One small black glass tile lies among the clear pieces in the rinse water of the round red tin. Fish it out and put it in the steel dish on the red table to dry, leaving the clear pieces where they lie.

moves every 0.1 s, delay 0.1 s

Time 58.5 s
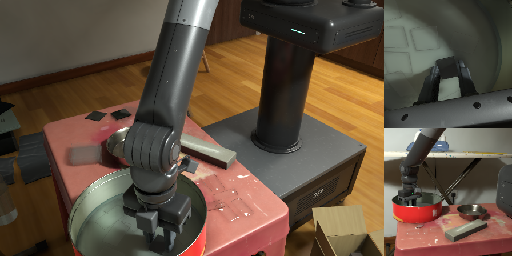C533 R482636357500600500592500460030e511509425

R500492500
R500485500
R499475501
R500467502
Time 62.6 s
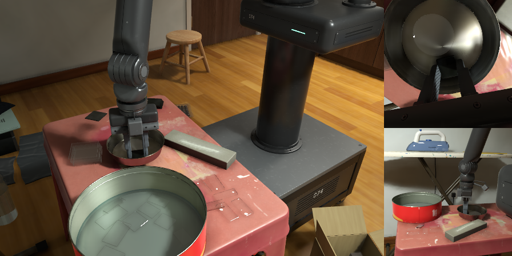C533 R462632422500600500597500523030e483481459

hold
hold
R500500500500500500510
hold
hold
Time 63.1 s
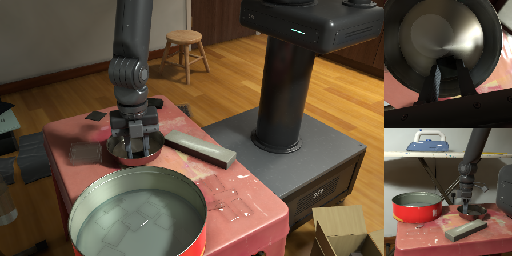C533 R463633422501600500597500523030e483483458

hold
hold
hold
R500496500
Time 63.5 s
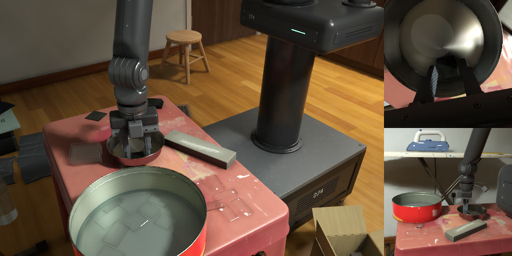C533 R463633422500600500597500523039e483483458

R500489500
R500479501
R502471502
R504463503500500500539
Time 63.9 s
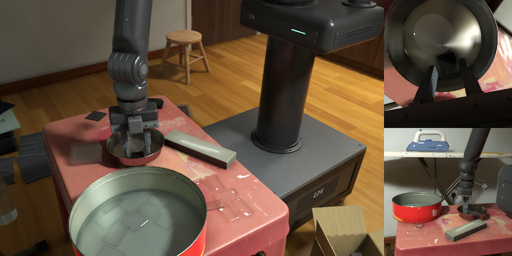C533 R463627423500600500597500523040e484476460

R506457505
R509456508500500500540
R512460511500500500540
R513467511500500500540
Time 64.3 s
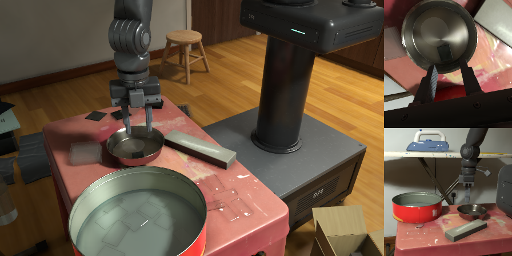C533 R466610425500600500597500523040e489460466

R512476510500500500540
R509485507501500500540
R504494504501500499540
R501499501500500499540
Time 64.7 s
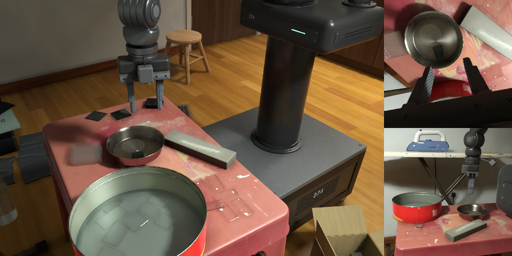C533 R470601429499600500597501523057e493453469

R499500500500500500540
R500500500500500500535
R500500500
hold
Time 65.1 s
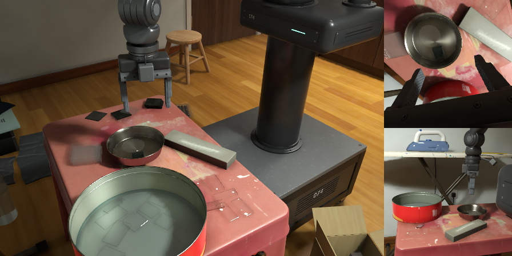C533 R470601429500600500597500523093e493452469

hold
hold
hold
hold
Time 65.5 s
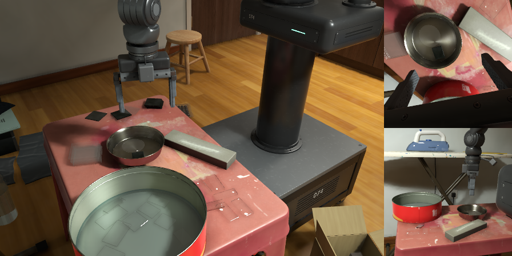C533 R470601429500600500597500523110e493453469

hold
hold
hold
hold
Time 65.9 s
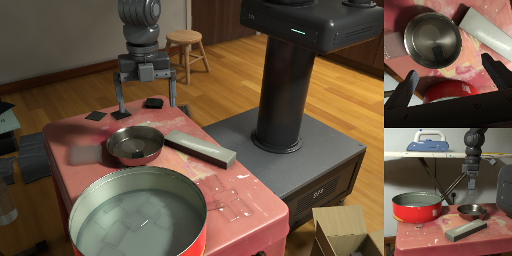C533 R470601429500600500597500523110e493453469

hold
hold
hold
hold
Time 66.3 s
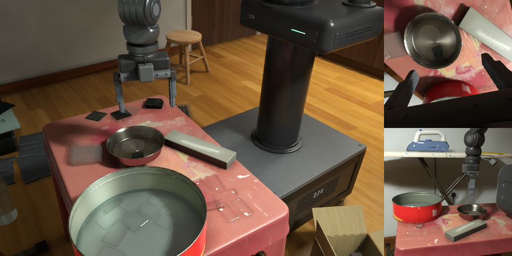C533 R470601429500600500597500523110e493453469

done
